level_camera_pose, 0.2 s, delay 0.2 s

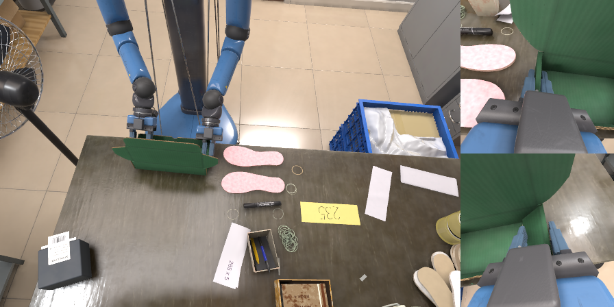R -289 919 501, -8 61 -79, -99 0 11, 47. L -42 933 472, -7 49 -87, -99 5 11, 13. Base. Camera 973, 4 88 47, 100 -5 0
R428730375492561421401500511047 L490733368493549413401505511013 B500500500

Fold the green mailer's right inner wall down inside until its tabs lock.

R427733371491562422401498510046 L489734368492547412401508513007
